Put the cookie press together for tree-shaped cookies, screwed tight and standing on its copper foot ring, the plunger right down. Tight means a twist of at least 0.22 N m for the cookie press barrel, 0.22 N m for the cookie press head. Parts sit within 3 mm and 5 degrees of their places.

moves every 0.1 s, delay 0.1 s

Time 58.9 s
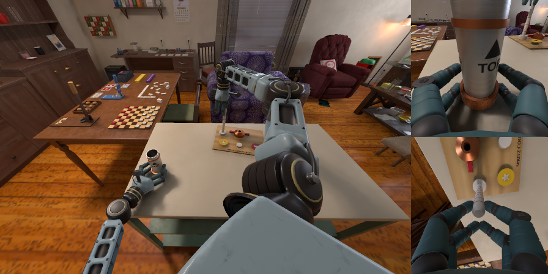C543 R521603409500600500467500406010t519486630i519513630m481506628r481494627e556549340 L444636342530517594595500470053t519535631i519466631m481464631r481536631e440611216 E447542

hold
R500488498t500509497
R499476497500499500500
R493461492500494500500
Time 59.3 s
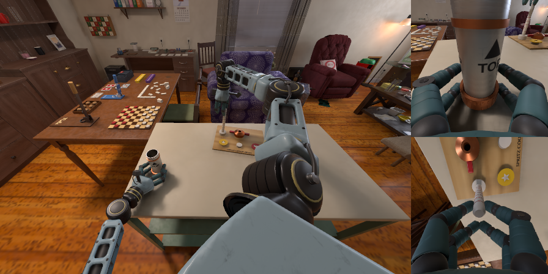C543 R521602409500600500467500406010t519486630i519513630m481506628r481494628e556549340 L444636342530517594595500470053t519535631i519466631m481464631r481536631e440611216 E447542

R485452484500487500500
R474455473500477500500
R464462463500468500500
R457472456500461500500
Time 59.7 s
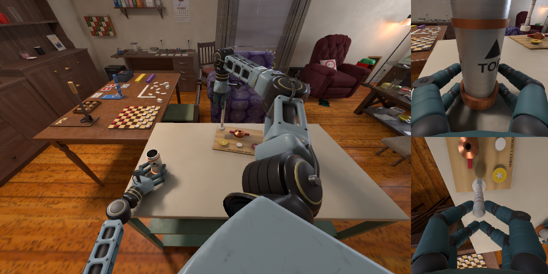C543 R517589406500600500478500403010t519486630i519513630m481506628r481494628e556547340 L444636342530517594595500470053t519535631i519466631m481464631r481536631e440611216 E447542

R452477452500458500500
R450481450500456500500e494490501
R449482450499456500500
R449482449499455500500
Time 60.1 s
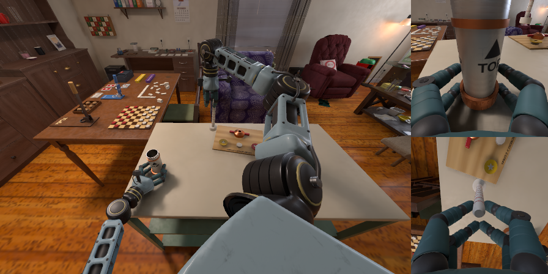C543 R503582393500600501520501402010t519486630i519513630m481506628r481494628e557545340 L444636342530517594595500470053t519535631i519466631m481464631r481536631e440611216 E447542

R450483449499455500500
R450483449499455500500
R450483450499455500500
R449483450499455500500
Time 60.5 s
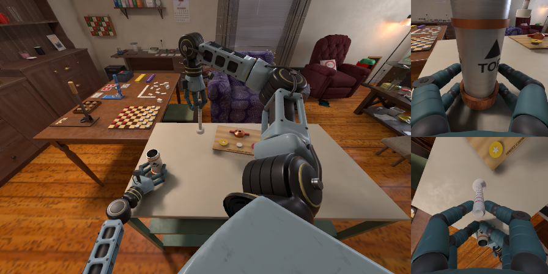C543 R487576378500600501563501423010t519486630i519513630m481506628r481494628e552541341 L444636342530517594595500470053t519535631i519466631m481464631r481536631e440611216 E447542

R449483449499455500500e468478501
R449483449499455500500
R449483449499455501500
R449483449499455501500
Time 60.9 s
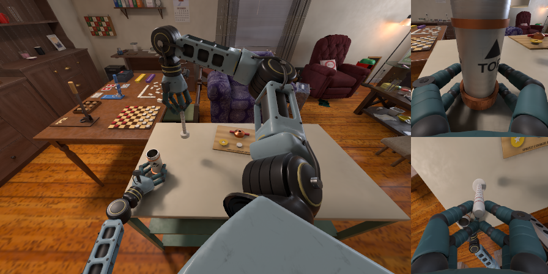C543 R472571363501600501592500461010t519486630i519513630m481506628r481494628e543534341 L444636342530517594595500470053t519535631i519466631m481464631r481536631e440611216 E447542

R449484449499455501500
R450485450499456500500
R453489454499459500500e456485491
R464499464499469500500i500485493e467490492
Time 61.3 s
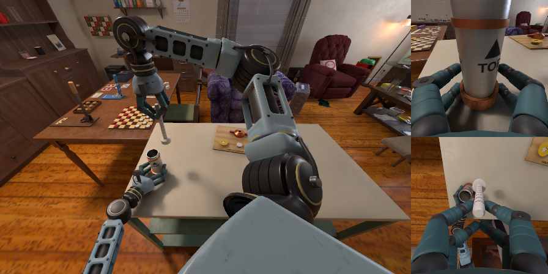C543 R456566348500600501600500508010t519486630i519513630m481506628r481494628e530529340 L444636342530517594595500470053t519535631i519466631m481464631r481536631e440611216 E447542

R476509476500479501500
R488511486
hold
hold
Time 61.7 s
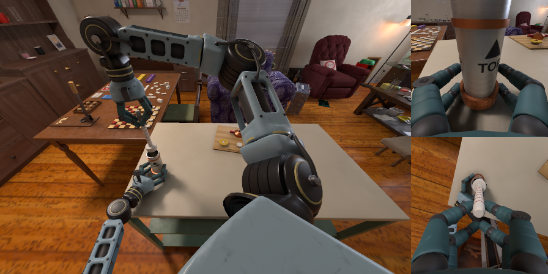C543 R447567339501600500593499536010t519486630i519513630m481506628r481494628e522526339 L444636343530517594595500470053t519535631i519466631m481464631r481536631e440611217 E447542

hold
R500500498
hold
hold
